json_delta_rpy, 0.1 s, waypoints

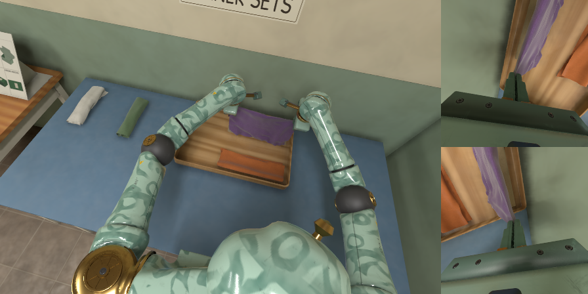R 721 -137 203, 47 -1 -88, 88 -1 47, 2. L 727 117 210, 50 -1 -87, -87 0 -50, 2. Base. Camera 109 67 874, 53 7 -85, 22 -97 5

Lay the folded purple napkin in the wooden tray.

{"right": {"position": {"x": 2.6, "y": -0.4, "z": -8.6}, "rotation": {"roll": -0.1, "pitch": -0.1, "yaw": 0.0}, "grip": 0.03}, "left": {"position": {"x": 2.9, "y": 0.5, "z": -9.8}, "rotation": {"roll": 0.2, "pitch": 0.1, "yaw": -0.1}, "grip": 0.00}, "base": {"forward": 0.2, "left": 0.1, "turn_left": 0.0}}
